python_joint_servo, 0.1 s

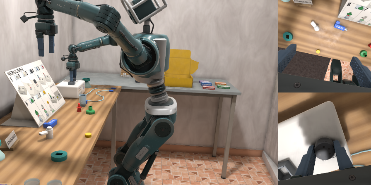R joints 101 52 -116 78 -80 75 -148, 528 -371 105, 0 -1 -100, -17 -99 1, 37. L joints 147 53 -130 88 121 -100 26, 440 351 375, 0 0 -100, 0 -100 0, 110. Torso joints 382. Base. Camera 7 1524 522, 3 -97 -25, -100 -4 4
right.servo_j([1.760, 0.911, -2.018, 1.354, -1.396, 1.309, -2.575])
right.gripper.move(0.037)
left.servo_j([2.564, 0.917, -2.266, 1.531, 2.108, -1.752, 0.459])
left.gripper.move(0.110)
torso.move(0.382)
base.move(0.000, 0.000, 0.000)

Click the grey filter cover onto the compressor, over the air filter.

right.servo_j([1.755, 0.906, -2.017, 1.344, -1.391, 1.313, -2.581])
right.gripper.move(0.000)
left.servo_j([2.563, 0.916, -2.267, 1.531, 2.108, -1.751, 0.459])
